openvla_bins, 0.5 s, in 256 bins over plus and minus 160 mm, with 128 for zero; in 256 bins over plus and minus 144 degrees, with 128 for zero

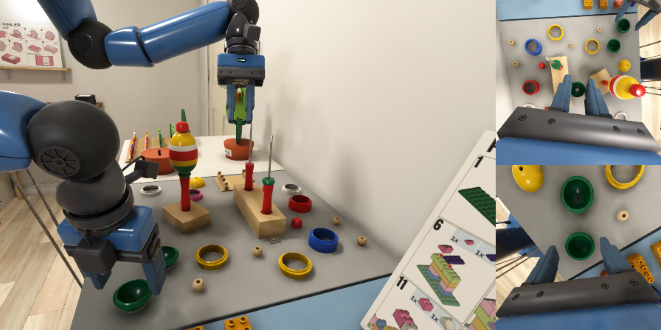R -167 160 388, -2 82 57, 100 7 -7, 71. L -16 -99 561, -1 100 -9, -100 -2 -7, 26. Base. Camera 339, 4 -94 -34

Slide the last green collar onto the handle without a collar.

128 129 128 128 128 128 193 145 112 180 128 119 125 0 128 128 128
